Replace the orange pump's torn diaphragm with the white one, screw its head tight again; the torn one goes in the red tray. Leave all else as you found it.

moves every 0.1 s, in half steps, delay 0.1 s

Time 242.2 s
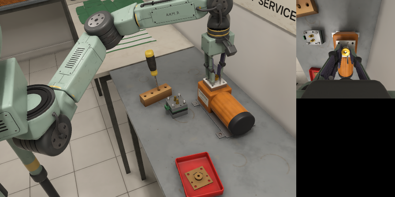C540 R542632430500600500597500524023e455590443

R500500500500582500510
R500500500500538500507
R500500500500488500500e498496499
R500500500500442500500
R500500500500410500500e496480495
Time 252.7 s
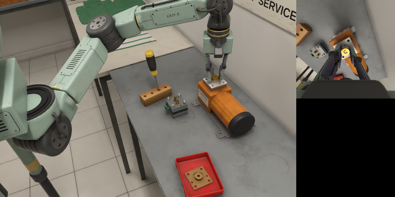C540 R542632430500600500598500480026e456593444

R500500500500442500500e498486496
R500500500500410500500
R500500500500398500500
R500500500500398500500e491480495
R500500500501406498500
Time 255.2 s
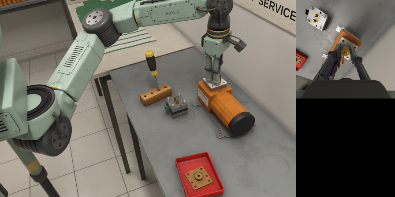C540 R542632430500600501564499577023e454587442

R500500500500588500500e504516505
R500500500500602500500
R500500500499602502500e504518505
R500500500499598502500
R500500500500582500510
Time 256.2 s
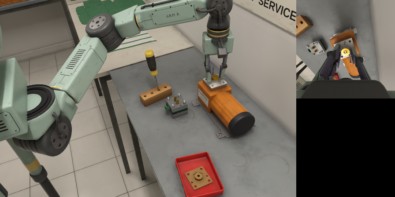C540 R542632429500600501600500507030e455592444

R500500500500396500500
R500500500501404498500
R500500500500418500500e491484495
R500500500500450500500
hold
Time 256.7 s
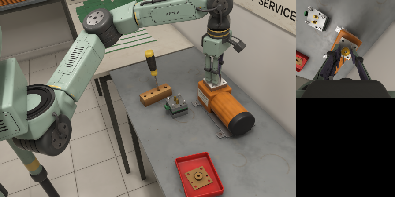C540 R542632430500600501561500579030e454588443

hold
hold
R500500500500514500484
R500500500500530500500
R500500500500562500500
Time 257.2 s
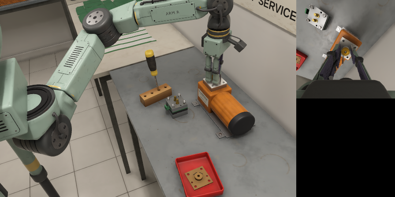C540 R542632430500600501564500577028e454587442

R500500500500588500500e501514505
R500500500499604502500
R500500500499602502500e502516504
R500500500500596500500
R500500500500584500500
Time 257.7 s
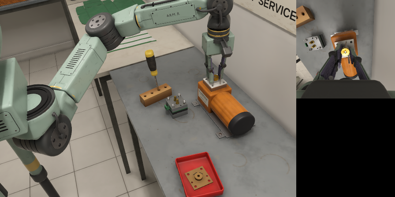C540 R542632430500600500600500507022e455591444

R500500500500552500500
hold
hold
R500500500500500500500
R500500500500498500510
R500500500500488500508
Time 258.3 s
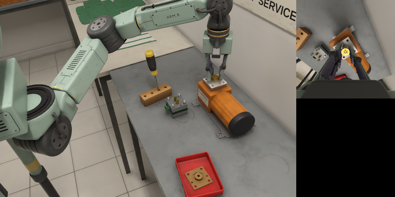C540 R542632429500600501597500475022e456594444

R500500500500470500500e497490498
R500500500500438500500
R499500502500412500500e496480495
R500500500500400500500
R500498500501398498500
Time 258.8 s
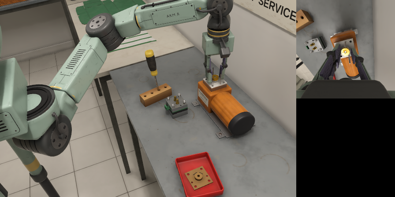C540 R542632429500600501599500517030e455591443

R500500500499404497500e492484498
R500500500498418499484
R500500500500462500500
R500500500500512500500
R500500500500558500500e501508503
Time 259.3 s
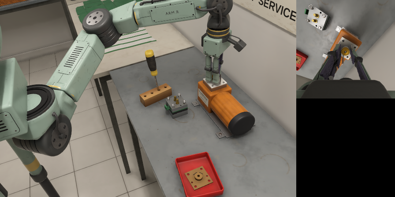C540 R542632430500600500562500578024e454588443

R500500500500588500500
R500500500500602500500
R500500500499604502500e505516503
R500500500499596502500
R500500500500584500500
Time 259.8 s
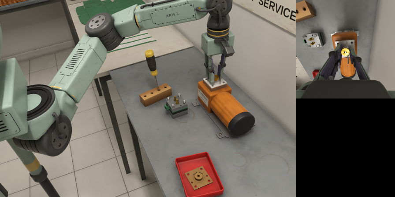C540 R542632430500600500599500515022e455592444

R500500500502550501500
hold
R500500500500504500500
hold
hold
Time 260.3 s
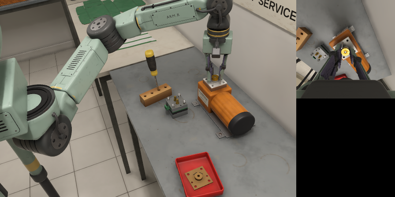C540 R542632430500600500597500475022e456594444

R500500500500486500510
R500500500500468500508e497490498
R500500500500438500500
R500500500500412500500e496480495
R500500500500400500500
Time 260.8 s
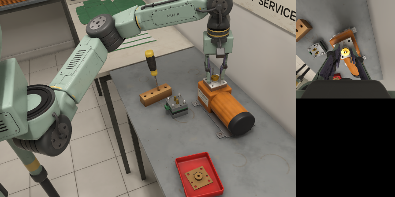C540 R542632430500600501600500499030e456592444

R499500502500398500500
R500500500500404500500e493484496
R500500500501418498484
R500498500501460498500
R500500500500512500500
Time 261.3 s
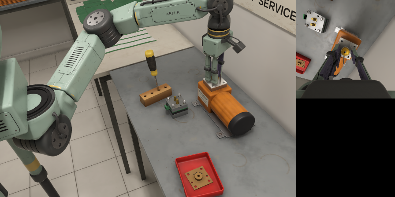C540 R542632430500600501565499576030e454588443

R500502500499558502500
R500502500499588502500e502514504
R500502500500604500500
R500502500500604500500
R500502500500598500500e504518505
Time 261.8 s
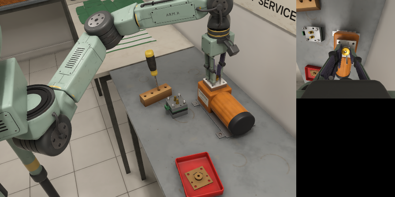C540 R542632429500600501594500533022e455590443

R499502502500582500500
R499502502499552502500
hold
hold
hold
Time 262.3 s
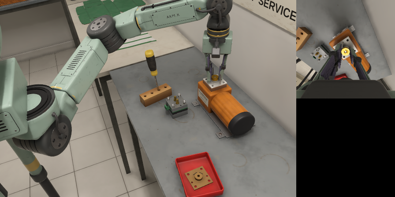C540 R542632429500600500597500475022e456594444

R502502501500486500510
R502500501500468500508e497490498
R500500500500438500500
R500498500500412500500
R500500500500398500500e496482495
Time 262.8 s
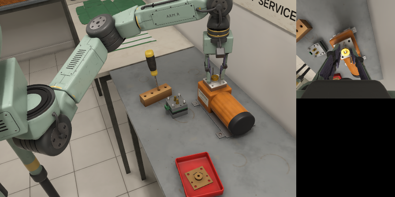C540 R542632430500600500600500499030e455592444

R500500500500396500500
R500500500501402498500e494478494
R500500500500418500484
R500500500500462500500
R500500500500512500500
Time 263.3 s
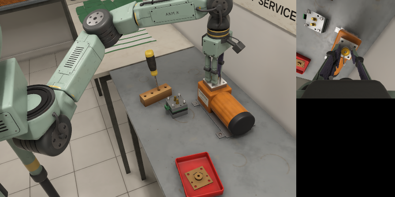C540 R542632430500600500565500576030e454588443

R500500500500558500500
R500500500500590500500e501516505
R500500500500602500500
R500500500500602500500e505514503
R500500500499596502500
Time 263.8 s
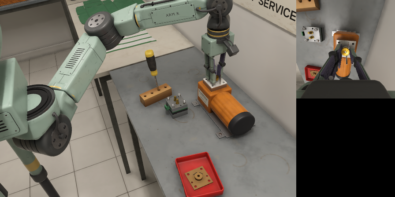C540 R542632430500600500594500533022e455591444

R500500500499584502500
R499500502500554500500
R501500503501520498500
hold
hold
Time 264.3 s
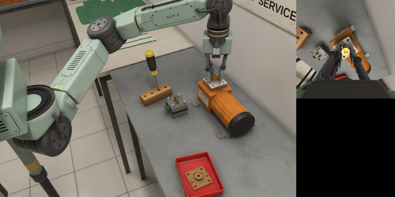C540 R542632429500600500597500476022e456594444

R500500500500500500500
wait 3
R501500503500488500510
R501500503502470501508
R501500503502438501500
R500500500501410498500e495484497
